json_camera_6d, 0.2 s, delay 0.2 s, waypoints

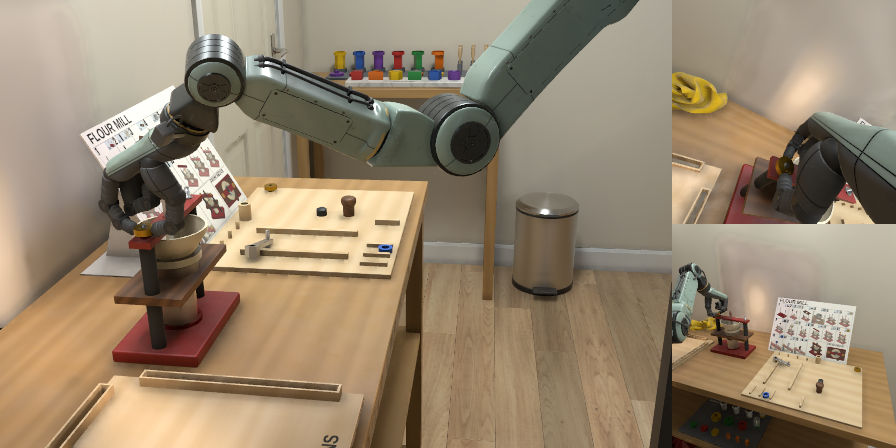R -261 16 1071, 3 93 36, -89 -14 42, 11, tips 18 35 129, 24 77 131, 8 54 76, -13 52 67. Base. Camera 582, -3 -93 -36
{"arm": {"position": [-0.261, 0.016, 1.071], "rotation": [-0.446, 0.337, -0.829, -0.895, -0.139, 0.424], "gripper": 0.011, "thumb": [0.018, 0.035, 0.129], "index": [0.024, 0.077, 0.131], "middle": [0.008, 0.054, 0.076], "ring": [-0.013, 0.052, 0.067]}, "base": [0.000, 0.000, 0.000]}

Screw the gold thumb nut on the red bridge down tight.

{"arm": {"position": [-0.260, 0.017, 1.071], "rotation": [-0.456, 0.337, -0.824, -0.890, -0.143, 0.434], "gripper": 0.018, "thumb": [0.019, 0.029, 0.129], "index": [0.023, 0.082, 0.130], "middle": [0.008, 0.053, 0.078], "ring": [-0.013, 0.051, 0.069]}, "base": [0.000, 0.000, 0.000]}
